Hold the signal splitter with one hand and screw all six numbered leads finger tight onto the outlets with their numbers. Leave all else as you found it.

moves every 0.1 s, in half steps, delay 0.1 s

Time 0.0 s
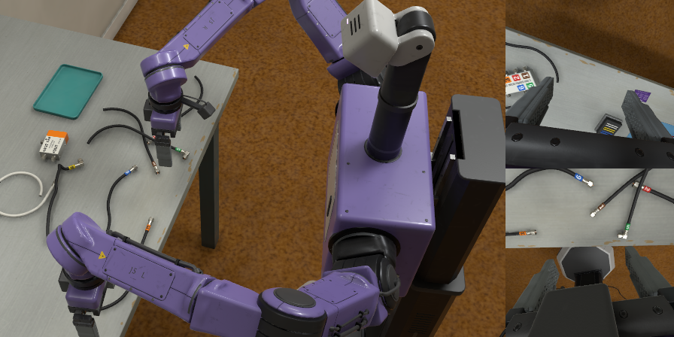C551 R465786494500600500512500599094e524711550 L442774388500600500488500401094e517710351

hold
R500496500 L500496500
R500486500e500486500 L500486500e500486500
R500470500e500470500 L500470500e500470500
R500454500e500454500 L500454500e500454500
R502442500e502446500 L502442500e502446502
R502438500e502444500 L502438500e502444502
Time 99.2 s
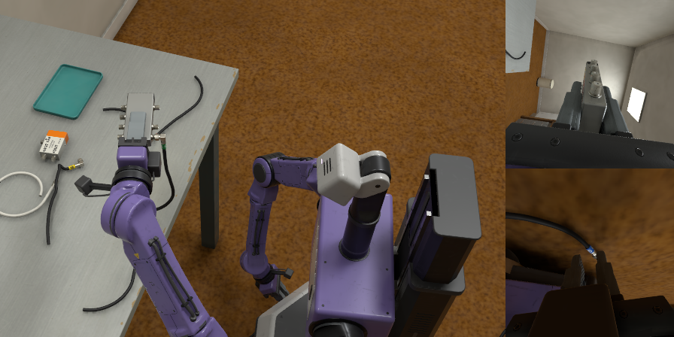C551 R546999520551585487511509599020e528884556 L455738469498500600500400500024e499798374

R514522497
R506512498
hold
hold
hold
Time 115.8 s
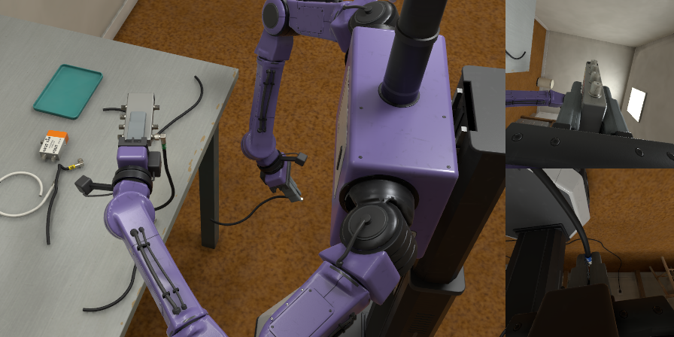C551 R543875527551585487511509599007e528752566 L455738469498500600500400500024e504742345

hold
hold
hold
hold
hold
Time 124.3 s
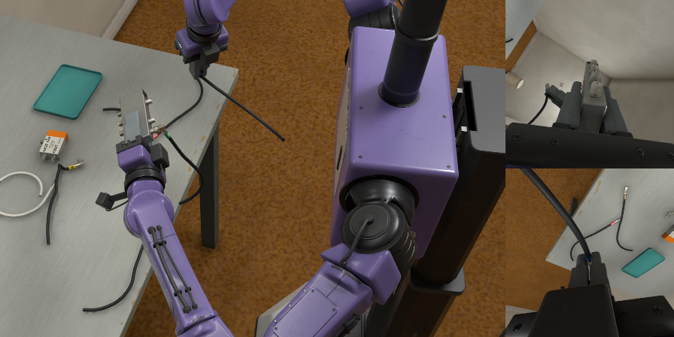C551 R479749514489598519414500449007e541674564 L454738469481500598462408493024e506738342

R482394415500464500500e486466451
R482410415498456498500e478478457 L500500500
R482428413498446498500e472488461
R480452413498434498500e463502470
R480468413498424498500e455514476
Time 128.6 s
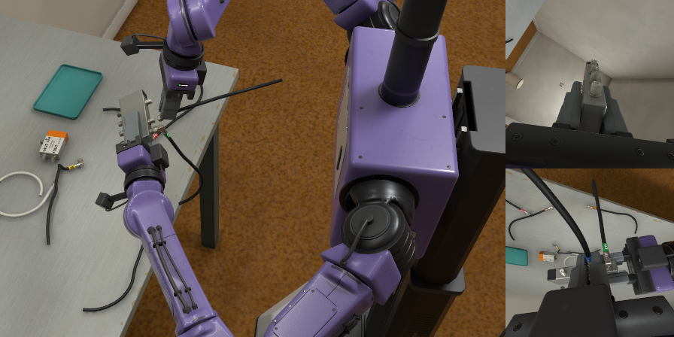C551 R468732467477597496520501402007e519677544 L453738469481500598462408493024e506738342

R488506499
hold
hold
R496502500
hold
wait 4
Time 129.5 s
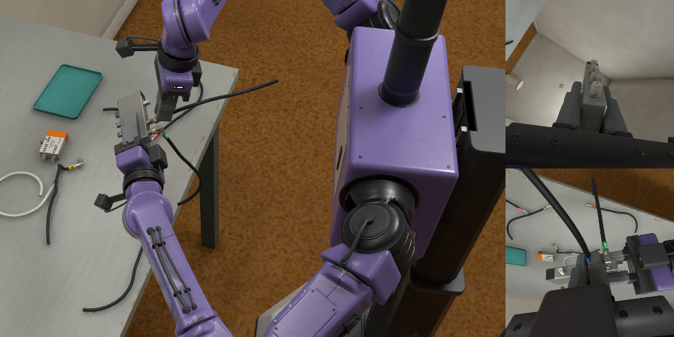C551 R466733466477597496520500402007e518678543 L453739468480500598462408493024e506738342

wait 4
R502500502
R506498502500500500500
R510496502
R510496502
hold
hold
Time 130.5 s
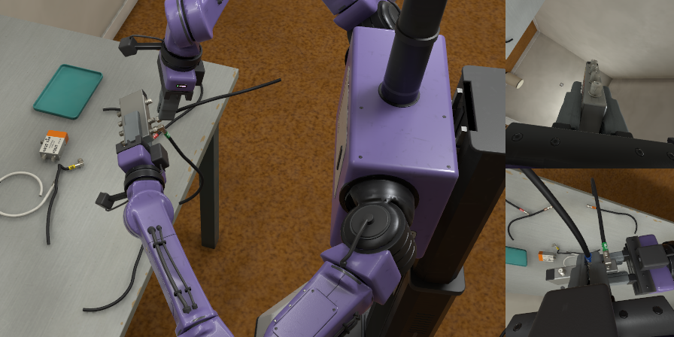C551 R468732467477597496520500402007e519677544 L454738469481500598462408493024e506738342

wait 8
R502496502
R504496502500500502500
R500498500
R494502498
R488504497
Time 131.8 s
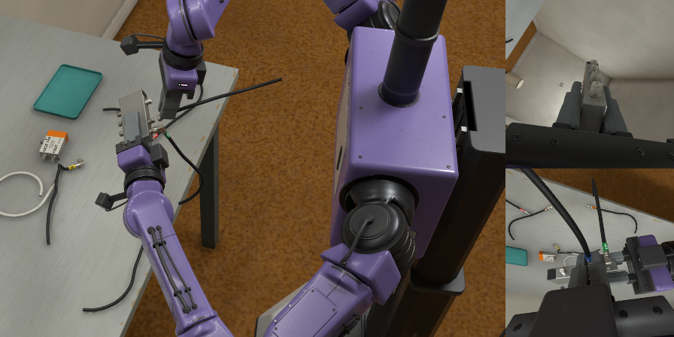C551 R468732467476597496520500402007e519677544 L453738469481500598462408493024e506738342

R486504497
hold
hold
hold
R500502500502500500510
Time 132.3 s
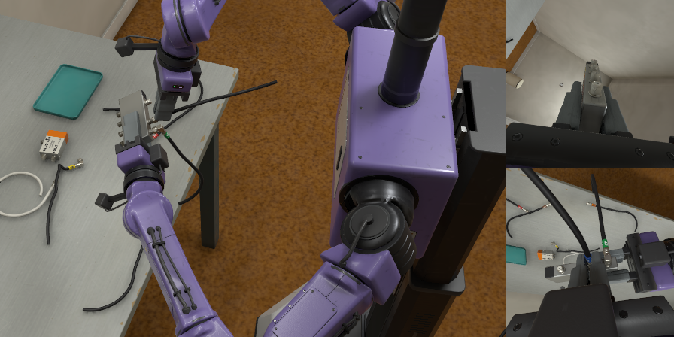C551 R466732466476597495521500402007e518678543 L453738469481500598462408493024e506738342

R500504500504498500508
R496510500508496502500
R496514500514494503500
R494518500516494503500
R494516500516494503500
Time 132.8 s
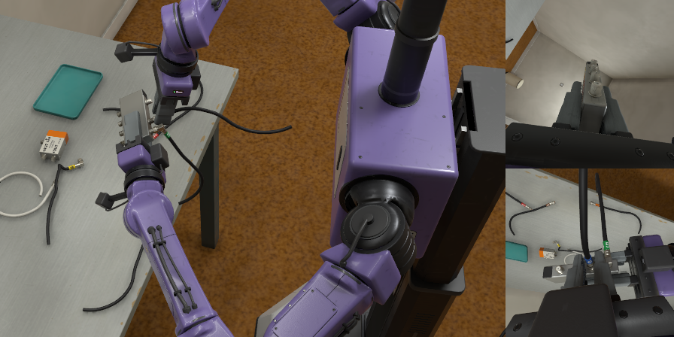C551 R465735466475597502523508403015e517677540 L453738469481500598462408493024e506738342

R496512500
R500506500506498502500
hold
hold
hold
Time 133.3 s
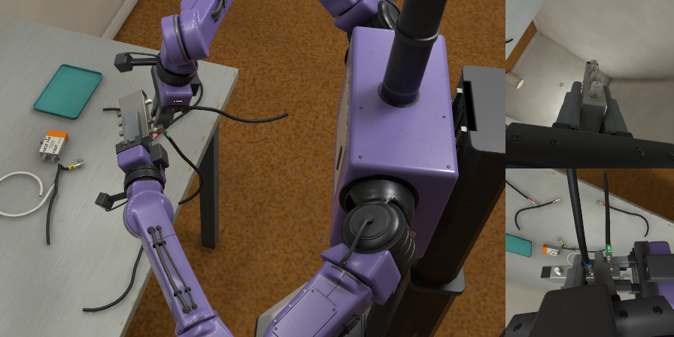C551 R465736466474596506525513404015e516677538 L453738469481500598462408493024e506738342

hold
hold
R500500500482506497485
R502498498464514494500e502532552
R502498498452520490500
R502498498450522490500
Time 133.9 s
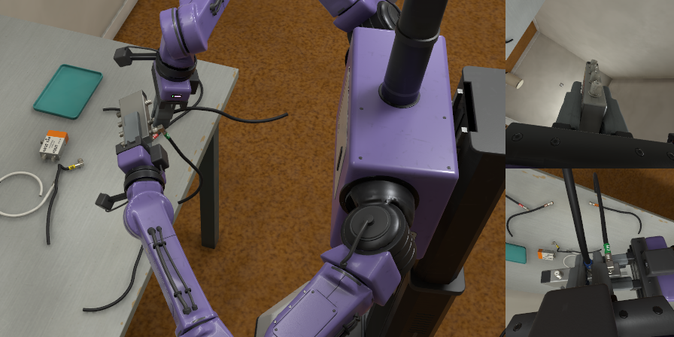C551 R465736466476597495520500402011e517679542 L453738468481500598462408493024e506738342

R500498496450524490500
R500498494452522490500
R502498496466516494500
hold
hold
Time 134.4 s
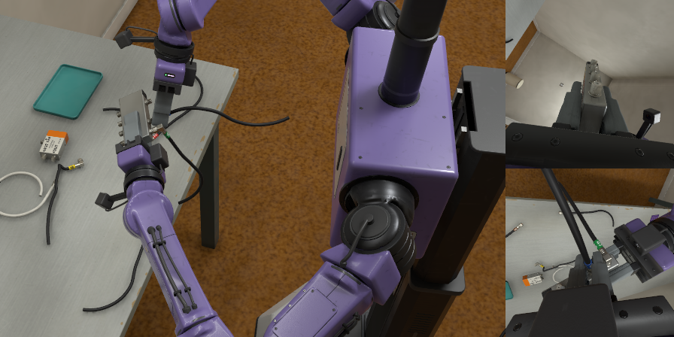C551 R465736465480592466505466406010e519687555 L453738469481500598462408493024e506738342

hold
hold
R500496500504498498510 L500500500502498496500
R498492502510498496505 L500500500504498490500
R496480502526492489500 L502500502505500472500
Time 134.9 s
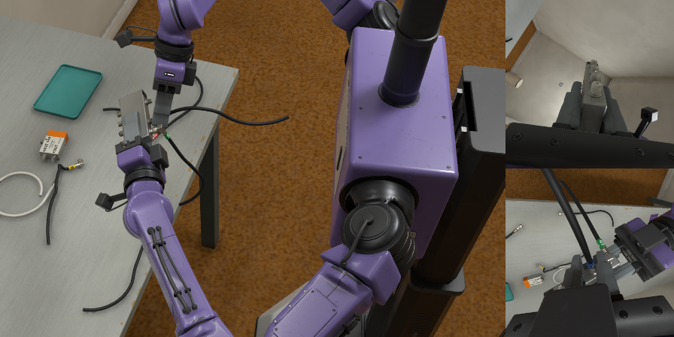C551 R465736466481592467504467406019e520688556 L453738469481500598460409492024e506738342

R492470502541484484500 L500498500508500452500
R486462501549476478500 L500498498511500437500
R480462497545476476500 L500498496513500431500
R472470495527490475500 L500498498515500429500
R468478497509510478500 L500498500515500429500
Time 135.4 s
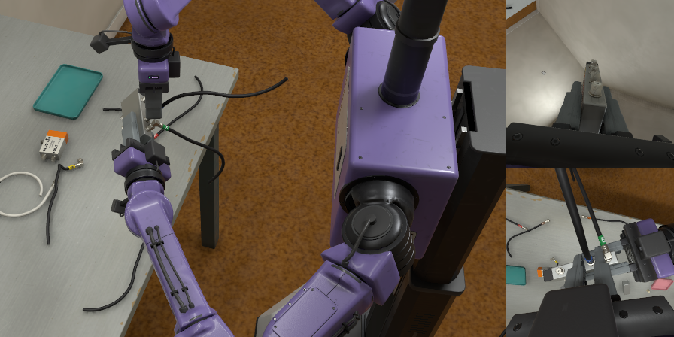C551 R462729466497600493515494401015e515680539 L453738469481500598429432486024e505736342

R466488500497528480500e478510459 L500500502513500431500
R468494501493542482500 L502500504511500437500
R476500501487558487500 L502500502508500456500
R486504503484570493500 L500498500505500474500
R496506502488556501500
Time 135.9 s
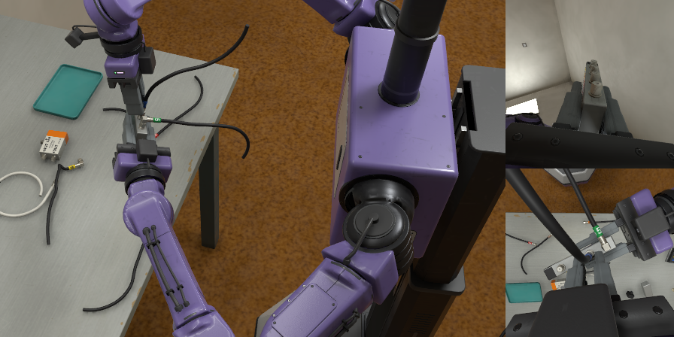C551 R455727465509599489486490402015e511680529 L453738469480500598406471481024e505733341

R500510504494534504500
R502512500498514506500
R500512498500504506500
hold
hold
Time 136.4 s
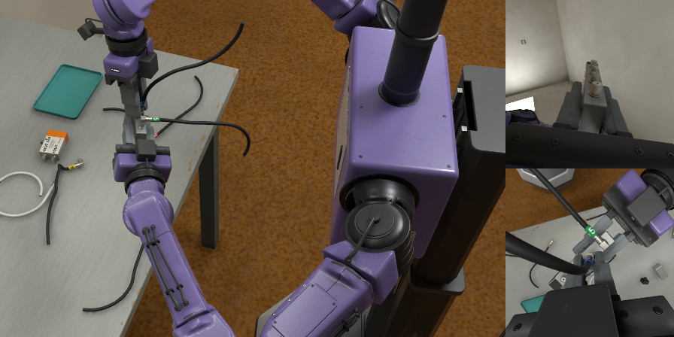C551 R455730466503599483466485407015e513679534 L453738469480500598405474481024e505732342

L502498500
hold
hold
hold
hold
R500500502490536498484
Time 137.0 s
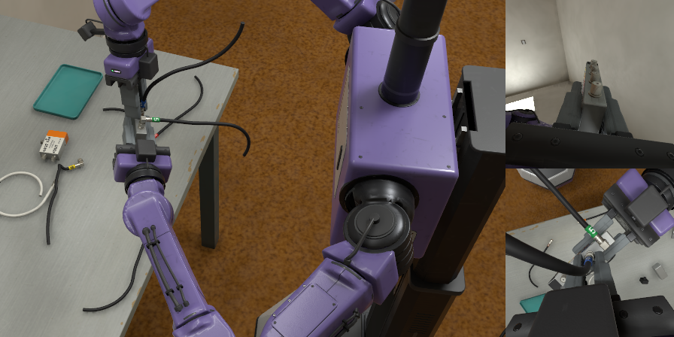C551 R455730466503599484466485407015e513679534 L453738469480500598405474481024e505732341

R502500502480572497500
R504500506474600495500e538480550
R506500506472606493500
R508500504472606493500
R506500502472606493500
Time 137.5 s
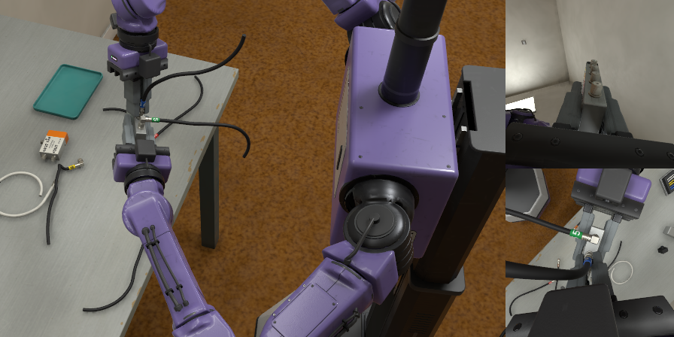C551 R455730466492595469421475444010e518676541 L453738469481500598405474481024e505732341

R508500500472606493500
R508500500472606493500
R508500500472606493500
R508500500472606491500
R508502498472606491500e567436433
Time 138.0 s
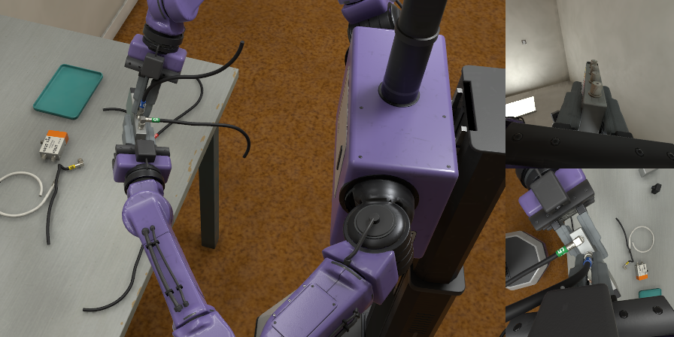C551 R457731466469589466406476525010e532665543 L453738469481500598405474481024e505732341

R506500496474600493500e564440417
R504500498482570495500
R502500498490536496500
hold
hold
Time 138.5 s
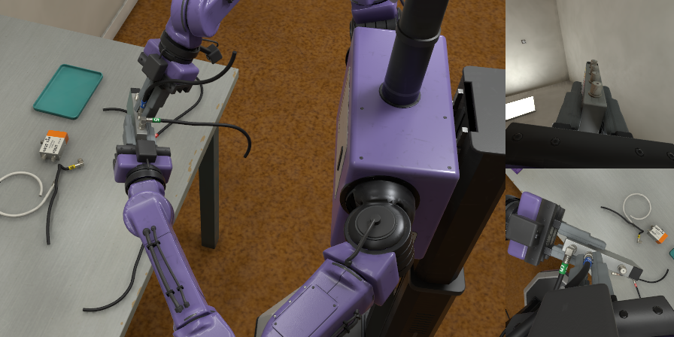C551 R458731466455586474433487573010e544654530 L454738468480500598405474481024e505732341

hold
hold
hold
R502498498
R502500498
